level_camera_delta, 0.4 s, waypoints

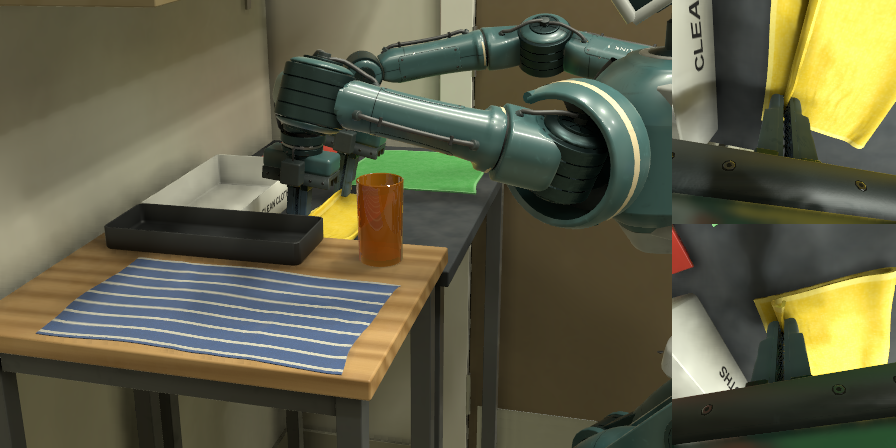R -3 519 1669, -19 98 6, 91 20 -36, 3. L -74 522 1492, -9 99 3, 93 10 -36, 4. Base. Camera 547, -1 33 94, 100 3 0

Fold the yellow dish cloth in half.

R499500500500500500515 L500500500500500501501
